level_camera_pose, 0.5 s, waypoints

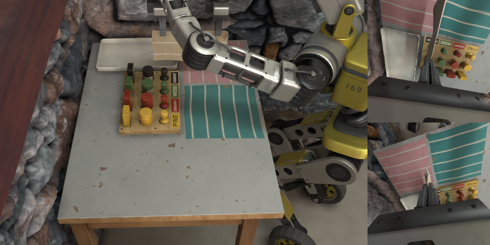R 110 790 1130, 0 100 0, -1 0 -100, 2. L -70 790 1130, 0 100 0, 0 0 -100, 2. Base. Camera 1004, 0 74 68, 100 0 0
R527697533500600500499500400002 L482698533500600500500500400002 B500500500

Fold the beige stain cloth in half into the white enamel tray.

R527697533500600500499500400000 L482698533500600500500500400005 B509500501
